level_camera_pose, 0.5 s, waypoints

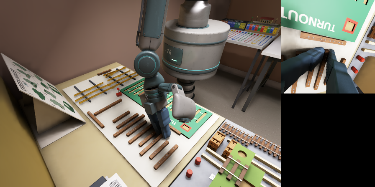R 76 426 335, 24 92 -31, 63 -39 -67, 11. Base. Camera 1126, -1 60 80, 100 2 0
R519607334524592469563461433011 B500500500

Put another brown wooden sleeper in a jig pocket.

R519607334524592470563461432009
